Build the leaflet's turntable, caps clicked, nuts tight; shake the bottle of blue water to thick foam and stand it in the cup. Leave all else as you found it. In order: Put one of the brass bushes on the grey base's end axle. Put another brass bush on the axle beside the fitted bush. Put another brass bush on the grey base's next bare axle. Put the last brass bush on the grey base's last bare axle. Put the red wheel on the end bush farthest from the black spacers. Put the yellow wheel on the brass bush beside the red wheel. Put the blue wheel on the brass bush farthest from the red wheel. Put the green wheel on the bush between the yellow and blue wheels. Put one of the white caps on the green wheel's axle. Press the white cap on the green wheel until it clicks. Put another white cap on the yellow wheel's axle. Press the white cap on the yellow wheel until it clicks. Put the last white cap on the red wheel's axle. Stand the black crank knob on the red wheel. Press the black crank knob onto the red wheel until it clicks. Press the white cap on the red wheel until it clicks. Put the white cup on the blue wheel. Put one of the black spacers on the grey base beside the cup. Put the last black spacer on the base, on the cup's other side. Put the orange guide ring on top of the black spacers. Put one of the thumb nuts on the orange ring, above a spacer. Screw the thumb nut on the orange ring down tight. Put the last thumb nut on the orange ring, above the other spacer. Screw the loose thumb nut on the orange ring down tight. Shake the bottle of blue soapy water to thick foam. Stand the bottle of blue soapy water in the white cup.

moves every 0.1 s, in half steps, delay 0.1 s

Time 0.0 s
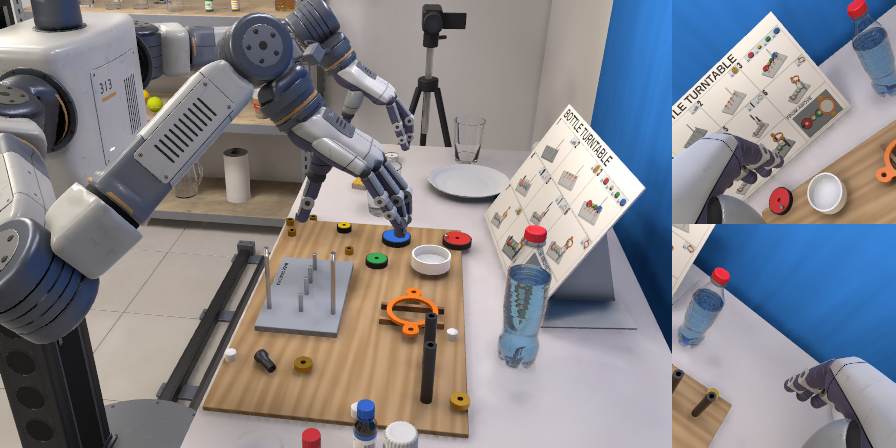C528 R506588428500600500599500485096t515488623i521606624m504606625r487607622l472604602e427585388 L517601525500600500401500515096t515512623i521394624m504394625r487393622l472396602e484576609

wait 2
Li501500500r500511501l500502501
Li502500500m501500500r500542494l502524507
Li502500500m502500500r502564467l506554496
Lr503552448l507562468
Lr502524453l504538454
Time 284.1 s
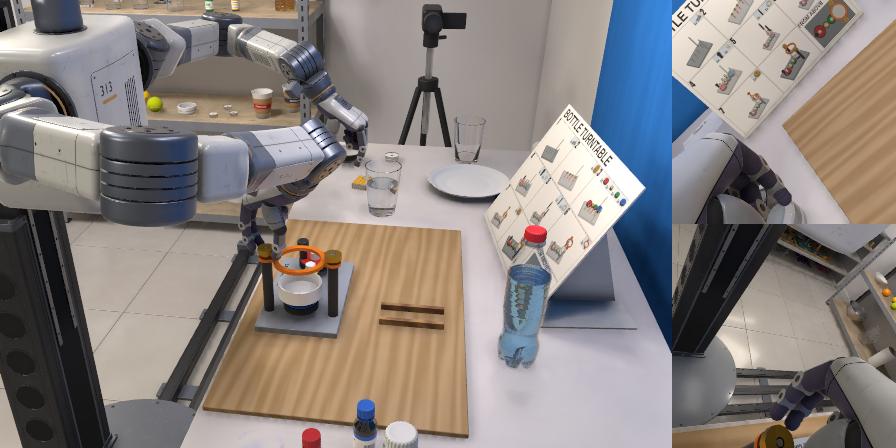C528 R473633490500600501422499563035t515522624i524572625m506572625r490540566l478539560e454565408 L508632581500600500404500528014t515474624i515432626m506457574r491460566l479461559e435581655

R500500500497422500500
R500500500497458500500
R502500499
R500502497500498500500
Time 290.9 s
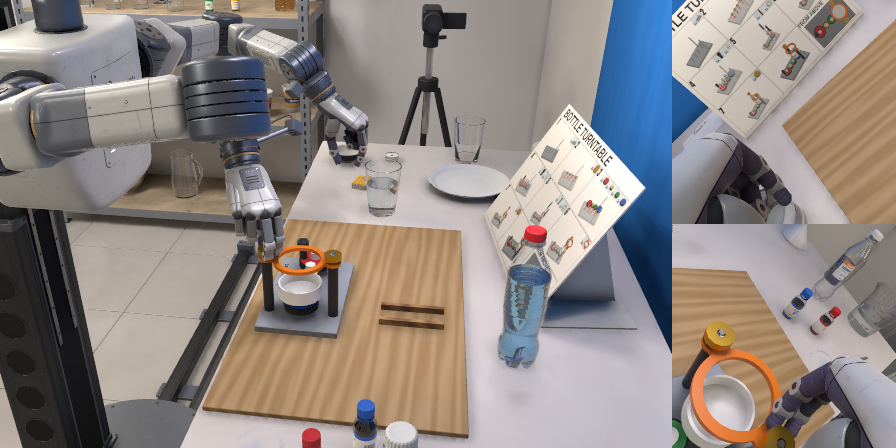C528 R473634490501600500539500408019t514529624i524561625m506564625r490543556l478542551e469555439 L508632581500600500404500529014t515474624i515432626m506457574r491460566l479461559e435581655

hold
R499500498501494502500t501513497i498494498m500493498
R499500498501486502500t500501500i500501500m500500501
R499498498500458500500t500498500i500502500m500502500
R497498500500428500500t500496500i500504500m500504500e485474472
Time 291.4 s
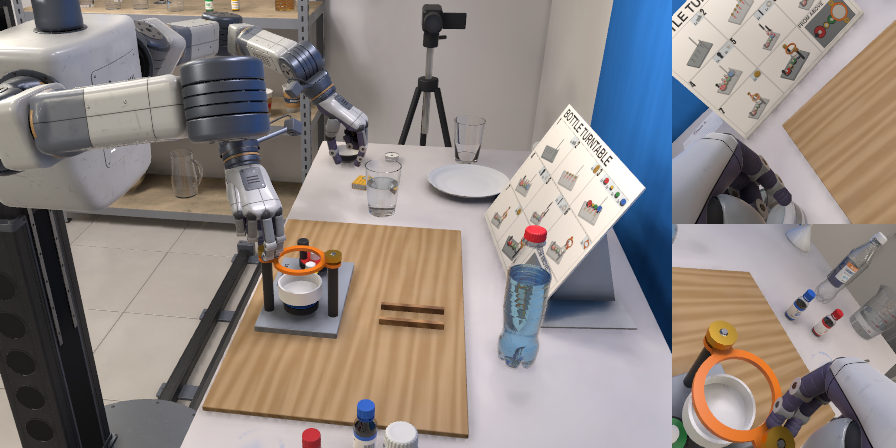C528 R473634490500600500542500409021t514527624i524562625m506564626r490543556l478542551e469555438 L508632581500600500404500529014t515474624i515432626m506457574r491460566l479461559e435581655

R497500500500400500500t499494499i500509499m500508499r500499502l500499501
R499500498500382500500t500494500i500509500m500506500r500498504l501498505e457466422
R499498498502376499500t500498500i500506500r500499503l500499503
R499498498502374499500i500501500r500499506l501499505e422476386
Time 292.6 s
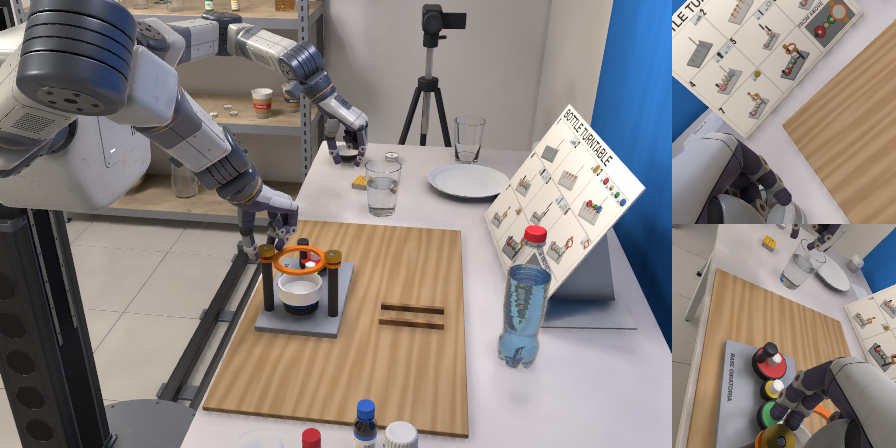C528 R472633490499600500556501583035t515522624i524571625m506572626r490541566l479539559e441533408 L508632581500600500404500528014t515474624i515432626m506457574r491460566l479461559e435581655

R500500497500478500500e503488510
R502500499501478502500e502502499
R503500500500476500500e501518487
R501500502502476499500e498540470
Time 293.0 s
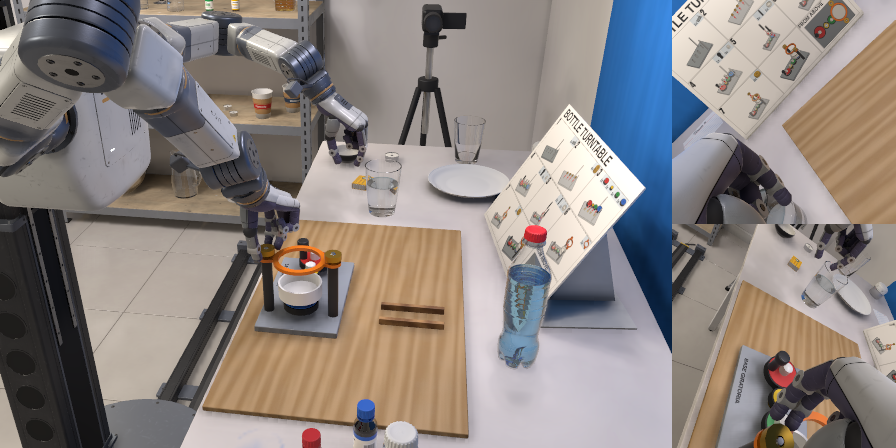C528 R472633490499600500542500591035t515522624i524571625m506572626r490541566l479539559e441530411 L508631581500600500404500529014t515474624i515432626m506457574r491460566l479461559e435581655

R498500501500476500500
R497500500500476500500
R499500498500470500500e496582453
R500500500500448500500e502616452
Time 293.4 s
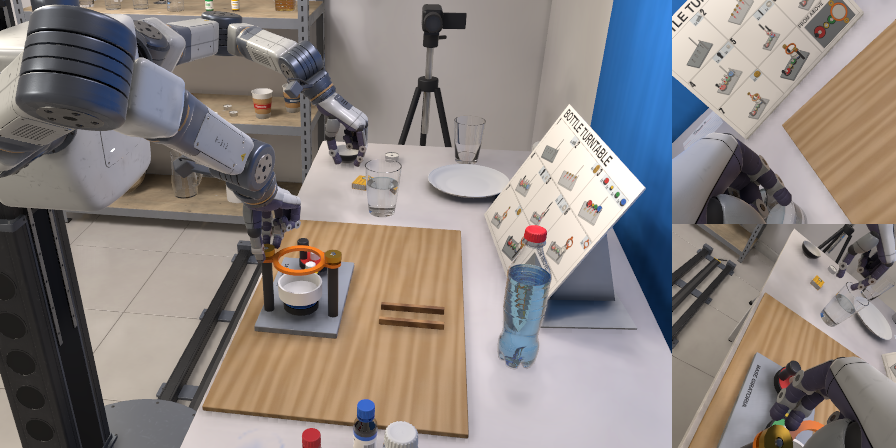C528 R473633490500600500526500597035t515522624i524571625m506572626r490541566l479539559e441539404 L508631581500600500404500529014t515474624i515432626m506457574r491460566l479461559e435581655

R500500500500428500500e514628468
R502502499500412500500
R502502499500396500500
R500500503500380500500e571534562
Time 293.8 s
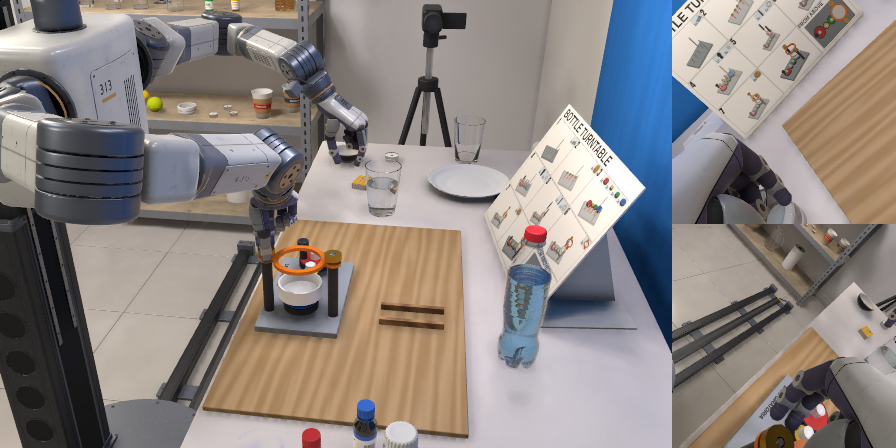C528 R473633490500600499481500598035t515522624i524571625m506572626r490541566l479539559e444561399 L508631580500600500404500528014t515474624i515432626m506457574r491460566l479461559e435581655

R500498503500376500500
R501498502500382500500e570512581
R500500500500400500500
R500502500498426501500e540494560
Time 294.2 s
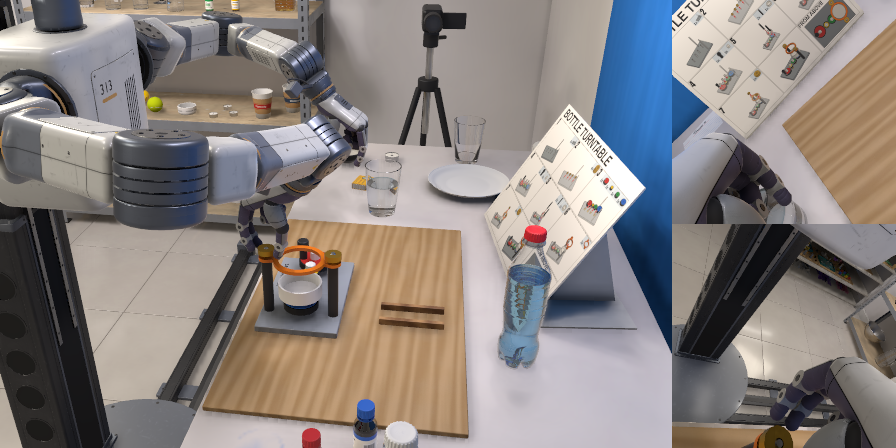C528 R473633490500600500415500552035t515522624i524571625m506572626r490541566l479539559e457567412 L508632581500600500404500528014t515474624i515432626m506457574r491460566l479461559e435581655

R500502500497460500500
hold
hold
R499500498500500500500
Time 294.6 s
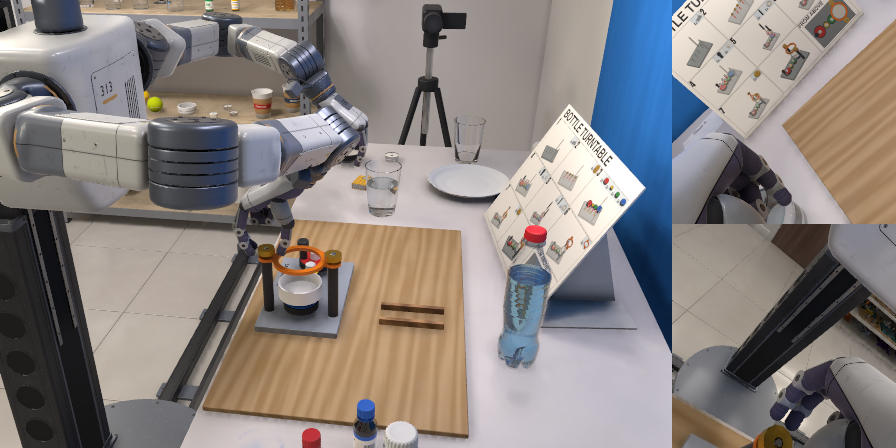C528 R473633490500600500402500521035t515522624i524571625m506572626r490541566l479539559e462567420 L508632581500600500404500528014t515474624i515432626m506457574r491460566l479461559e435581655

hold
Rt500502500i499499501m500497500
Rt500505500i499496501m500495500
Ri500496500m500494500
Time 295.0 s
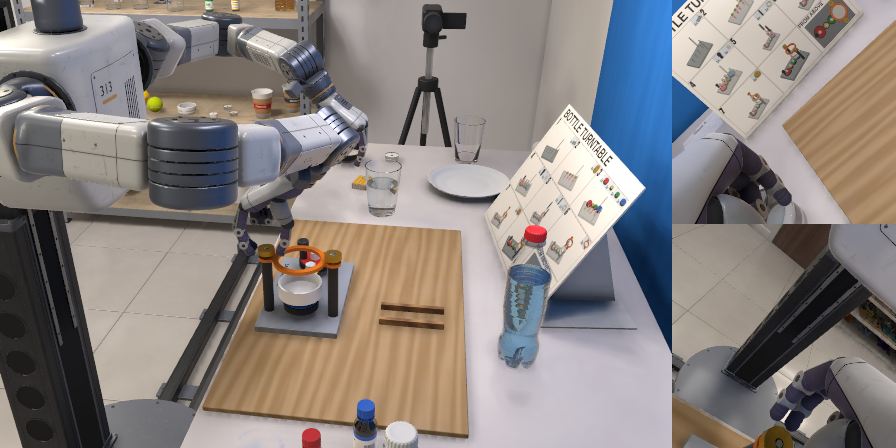C528 R473633490500600500402500521033t515523624i524571625m506570626r490541566l479539559e462567420 L508631581500600500404500529014t515474624i515432626m506457574r491460566l479461559e435581655

R502500499500502500500t500504500i500494500m500494500
R502500499500504500500t500499500i500494500m500494500
R500500500500512500500i500495500m500494500
R500500500500524500500i500494500m500499499
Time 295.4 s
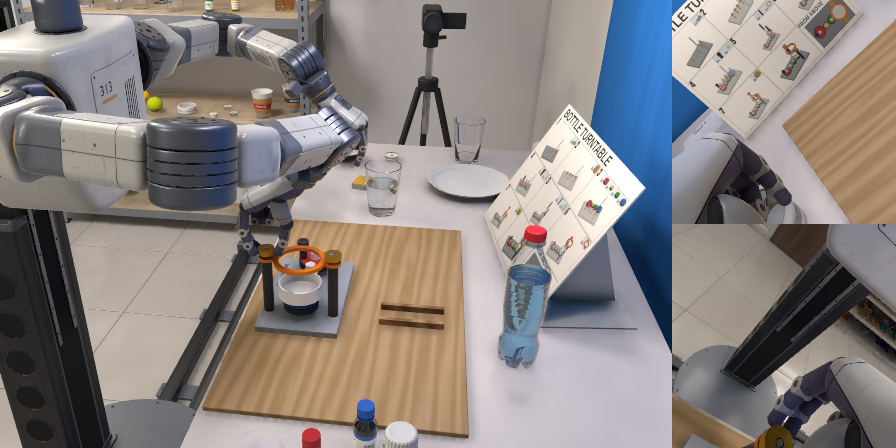C528 R473633490500600500403500523025t515525624i524564626m506565626r490541566l479539559e462567419 L508631581500600500404500529014t515474624i515432626m506457574r491460566l479461559e435581655

R500500500500550500500t501507499i500496499m500496498
R502502499500582500500t502517496i499493497m500492496r500500497l500500498e456500438
R502502499500606500500t503525492i498489495m499487494
R502500499500614500500t502524492i498488495m499486494l501500497e430484422
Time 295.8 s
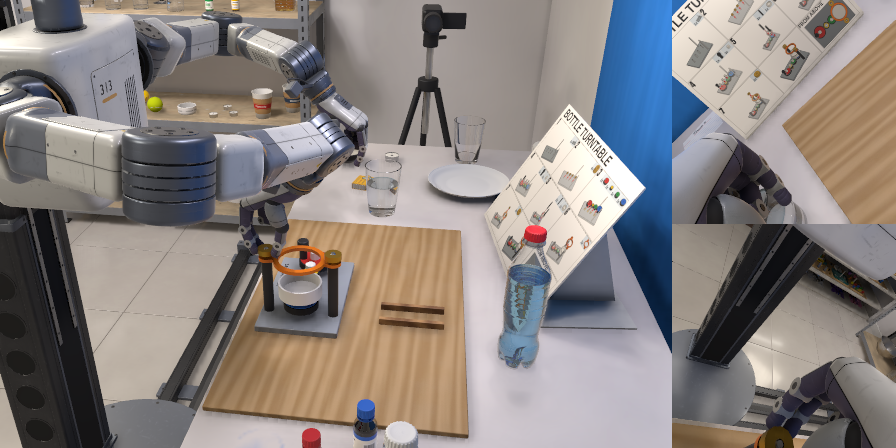C528 R472633490499600499421500561020t515528624i524562625m506564626r490541564l479539558e457567412 L508631581500600500404500529014t515474624i515432626m506457574r491460566l479461559e435581655

R502500499502616499500i498487496m499485494r500500497
R502500499500612497500l501501498e433458447
R502500499500598500500r500500497l500500498e450438471
R502500499500578500500r500500497l500500498
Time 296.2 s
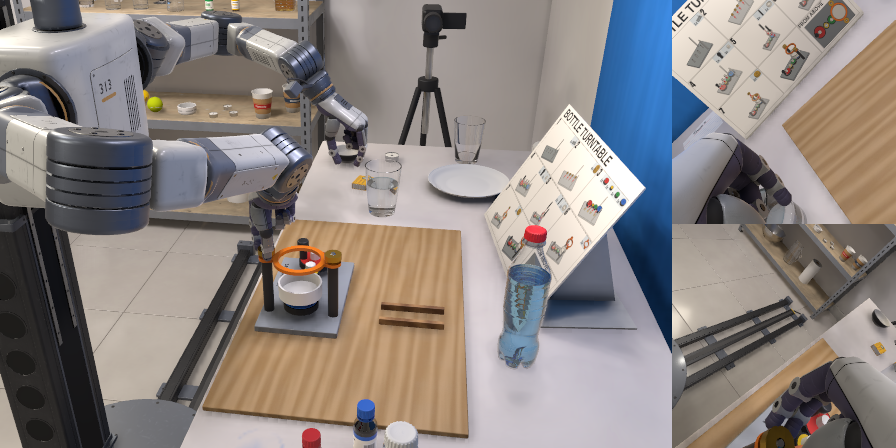C528 R472633490500600499487500599019t515529624i525561625m506564625r491541561l480540556e444563399 L508631581500600500404500528014t515474624i515432626m506457574r491460566l479461559e435581655

R502500499500562500500
R502500496499554498500t502523492r499501497l500501498
R500500497500552500500e493460507
R499500498500554500500e493502493
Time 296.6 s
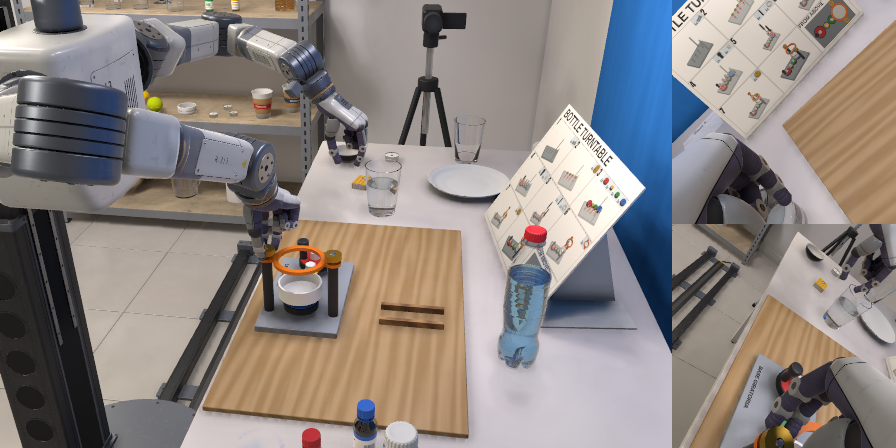C528 R472633490499600500530500595019t515529624i525561625m506564626r490541558l479540553e439551398 L508631581500600500404500528014t515474624i515432626m506457574r491460566l479461559e435581655

R499500498500556500500r500501498l500501498e492544479
R500500497499558498500
R500500497499560498500
R500502497497574500500
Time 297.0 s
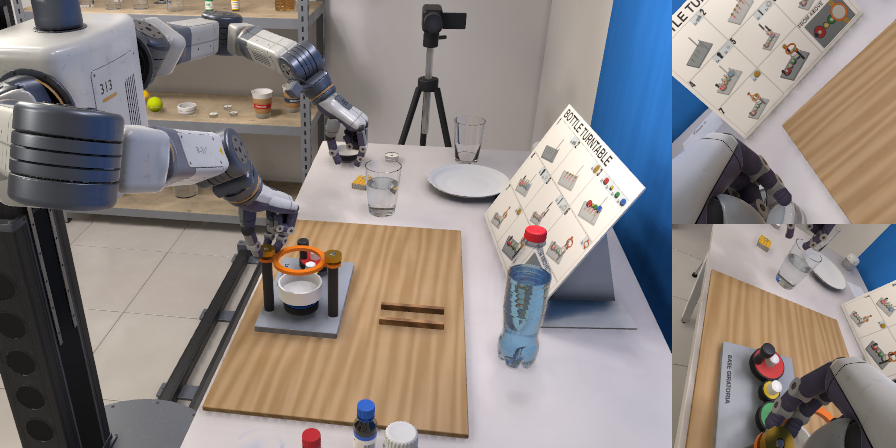C528 R472633490499600500564500577019t514529624i525561625m506564626r490542556l478541551e438555396 L508632581500600500404500529014t515474624i515432626m506457574r491460566l479461559e435581655

R500502497498590501500
R500500497500604500500e571526555
R500500497499612498500
R499500498497618500500e600520606
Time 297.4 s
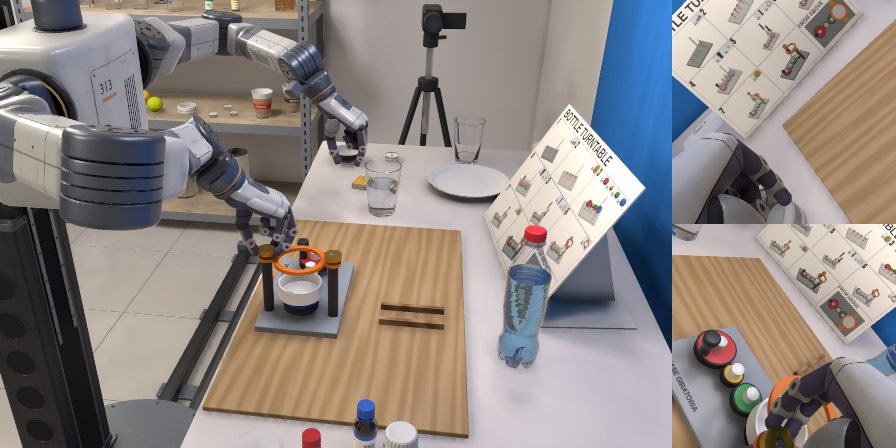C528 R473633490499600501597500523019t515529624i525561625m506564626r490542556l478541551e447563401 L508632581500600500404500528014t515474624i515432626m506457574r491460566l479461559e435581655

R499500498498620501500e591514617
R499500498498620501500e575472626
R497500500498618501500e555432625
R496500498497610500500e534420611
